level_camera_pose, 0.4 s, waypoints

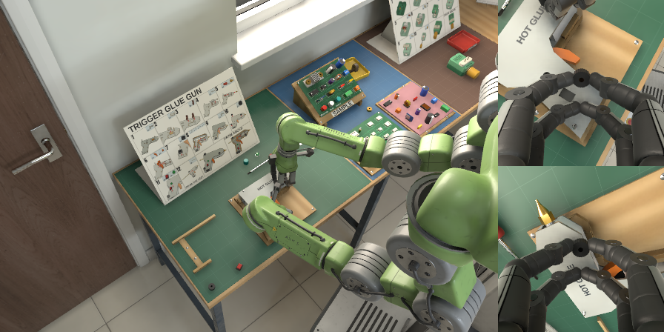R 99 1198 808, -7 100 -2, 26 0 -96, 13, tips 18 -14 146, 18 15 146, -18 6 143, -18 -7 143. L 76 1195 678, 20 85 49, 92 1 -39, 13, tips 18 15 146, 18 -15 146, -18 -6 142, -18 6 142. Base. Camera 2009, 0 81 58, 100 0 0
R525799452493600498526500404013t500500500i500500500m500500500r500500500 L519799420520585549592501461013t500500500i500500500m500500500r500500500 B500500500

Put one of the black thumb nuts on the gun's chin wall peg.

R525800455494600505438500422000t500508496i500485494m500494498r500506498 L519799419521585549592500461000t500490496i500514495m500505498r500495498
